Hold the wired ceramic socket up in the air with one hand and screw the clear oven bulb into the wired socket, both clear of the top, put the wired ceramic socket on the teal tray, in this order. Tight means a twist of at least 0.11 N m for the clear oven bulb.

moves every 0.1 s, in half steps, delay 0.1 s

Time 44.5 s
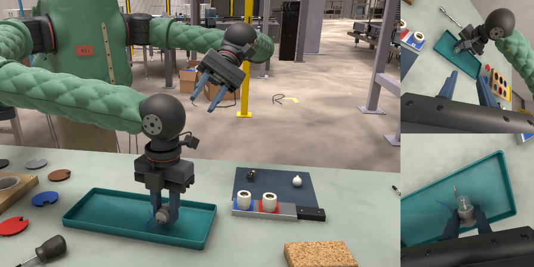C523 R482606390499600499591501458029e365535439 L500559435453561436418442504039e555546592

R497498501
R497502501
R497506501
R499508502
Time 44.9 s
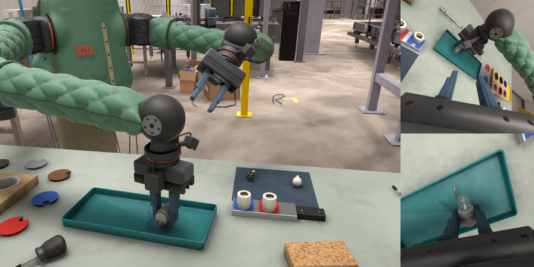C523 R482607390499600499591501458029e365535439 L500559435453561436418442504039e555546592

R499510502
R499510502
R497508501
R497506503
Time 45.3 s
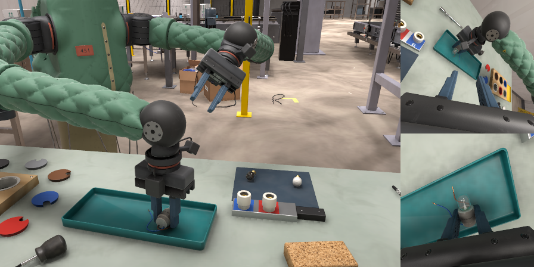C523 R482610390499600499591501458029e365537439 L500559435453562436418442504039e555546592

R497508503
R497508501
R497496503
R497496501
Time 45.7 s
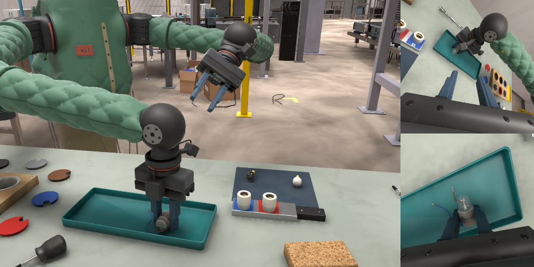C523 R482611390499600499591500458029e365537439 L500559435454561436418442504039e555546592

hold
R499496502
L497496503
hold
